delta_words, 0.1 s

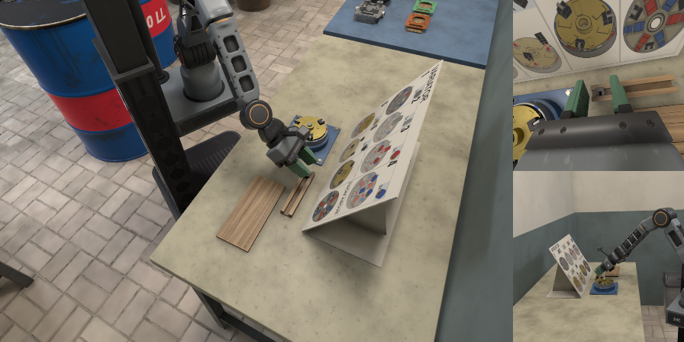R 97 649 509, 68 63 -37, -48 0 -88, 36. Base. Camera 706, -4 79 61, 100 5 0

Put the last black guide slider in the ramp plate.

R right 9 down 11 near 3 tipnear 1 cw 1 tipright 1 B500500500
